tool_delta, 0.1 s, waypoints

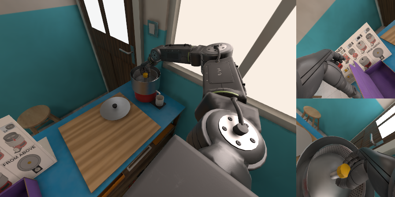R -17 470 653, 2 100 -2, -71 3 70, 39, tips 13 14 104, 18 66 105, 3 65 105, -11 66 103, -23 68 92. L -527 302 -62, 0 100 0, 73 0 -68, 81, tips 13 10 103, 18 -89 104, 3 -90 105, -11 -90 102, -24 -88 86. Base. Head -47 47. Camera 666, 0 73 68, 100 0 0

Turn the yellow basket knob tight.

R499502498497499418501t500500500i500500500m500500500r500499500l500499500 L500500500 B500500500 E502500
